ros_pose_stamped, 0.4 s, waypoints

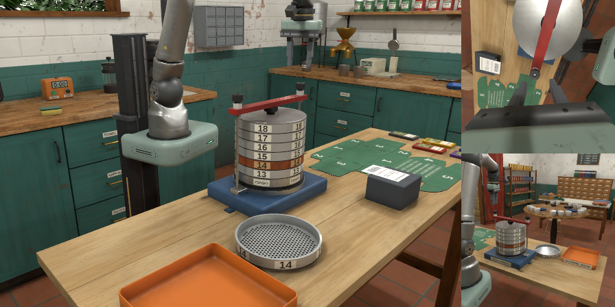R 505 73 385, -1 0 -100, -99 -12 1, 46. Base. Camera 961 -1010 512, -51 79 -34, 84 54 0
pose: {position: {x: 0.5054, y: 0.0734, z: 0.3854}, orientation: {x: 0.748, y: -0.664, z: -0.004, w: 0.003}}
gripper: {position: 0.0460}
base: {forward: 0.0000, left: 0.0000, turn_left: 0.000}

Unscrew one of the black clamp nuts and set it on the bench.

pose: {position: {x: 0.5147, y: 0.0736, z: 0.3667}, orientation: {x: 0.719, y: -0.695, z: -0.001, w: 0.001}}
base: {forward: 0.0000, left: -0.0002, turn_left: 0.000}
